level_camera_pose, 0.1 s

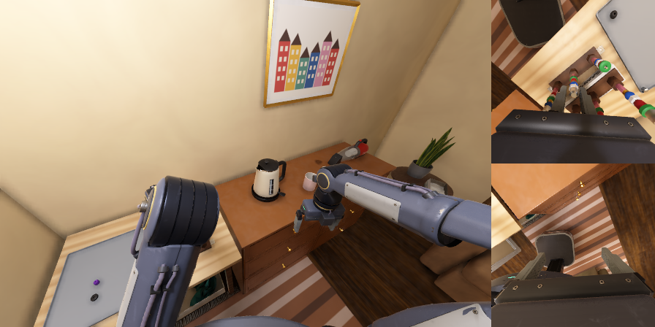R 232 505 318, 0 100 0, 100 0 5, 110. L -261 606 351, 1 100 0, -96 1 30, 25. Base. Camera 1568, 0 60 80, 100 0 0
R558626329500600500600500505110 L435652338501600500404501530025 B500500500

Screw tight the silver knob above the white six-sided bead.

R558626329501600500600499505110 L435652338501600500405501530000
